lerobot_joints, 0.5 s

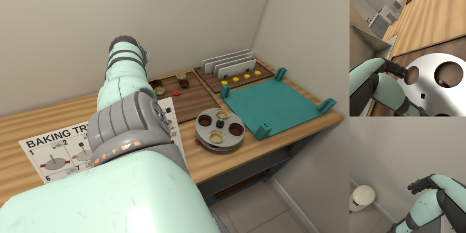R joints 5 90 26 92 -121 99 153, 401 -540 384, 0 0 -100, 100 0 0, 81, tips 13 -10 103, 18 89 104, 3 90 105. L joints 25 90 -96 39 -71 107 -56, 65 715 60, -2 -1 -100, 73 68 -2, 81, tips 13 10 104, 18 -88 105, 3 -88 105. Torso joints 363. Base. Head 67 48. Camera 35 73 612, 24 61 -75, 92 -39 -2
{"right_j1.pos": 5.2, "right_j2.pos": 90.2, "right_j3.pos": 25.9, "right_j4.pos": 91.7, "right_j5.pos": -121.1, "right_j6.pos": 98.8, "right_j7.pos": 152.9, "right_grip.pos": 100, "right_thumb_x.pos": 12.6, "right_thumb_y.pos": -10.3, "right_thumb_z.pos": 103.3, "right_index_x.pos": 17.8, "right_index_y.pos": 89.0, "right_index_z.pos": 104.3, "right_middle_x.pos": 3.4, "right_middle_y.pos": 89.6, "right_middle_z.pos": 105.3, "left_j1.pos": 24.7, "left_j2.pos": 89.7, "left_j3.pos": -95.8, "left_j4.pos": 39.2, "left_j5.pos": -70.9, "left_j6.pos": 107.3, "left_j7.pos": -55.6, "left_grip.pos": 100, "left_thumb_x.pos": 12.7, "left_thumb_y.pos": 9.5, "left_thumb_z.pos": 103.6, "left_index_x.pos": 17.6, "left_index_y.pos": -88.2, "left_index_z.pos": 104.6, "left_middle_x.pos": 3.0, "left_middle_y.pos": -88.0, "left_middle_z.pos": 105.2, "t1.pos": 363.4, "forward.pos": 0.0, "left.pos": 0.0, "turn_left.pos": 0.0, "pan.pos": 67.3, "tilt.pos": 48.4}

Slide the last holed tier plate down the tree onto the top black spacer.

{"right_j1.pos": 5.2, "right_j2.pos": 90.2, "right_j3.pos": 25.9, "right_j4.pos": 91.7, "right_j5.pos": -121.1, "right_j6.pos": 98.8, "right_j7.pos": 153.0, "right_grip.pos": 100, "right_thumb_x.pos": 12.6, "right_thumb_y.pos": -10.3, "right_thumb_z.pos": 103.3, "right_index_x.pos": 17.8, "right_index_y.pos": 89.0, "right_index_z.pos": 104.3, "right_middle_x.pos": 3.4, "right_middle_y.pos": 89.6, "right_middle_z.pos": 105.3, "left_j1.pos": 22.8, "left_j2.pos": 83.3, "left_j3.pos": -95.8, "left_j4.pos": 31.0, "left_j5.pos": -70.3, "left_j6.pos": 108.4, "left_j7.pos": -58.4, "left_grip.pos": 100, "left_thumb_x.pos": 12.7, "left_thumb_y.pos": 9.6, "left_thumb_z.pos": 103.6, "left_index_x.pos": 17.5, "left_index_y.pos": -88.3, "left_index_z.pos": 104.6, "left_middle_x.pos": 3.1, "left_middle_y.pos": -88.1, "left_middle_z.pos": 105.1, "t1.pos": 363.4, "forward.pos": 0.0, "left.pos": 0.0, "turn_left.pos": 0.0, "pan.pos": 67.3, "tilt.pos": 48.4}
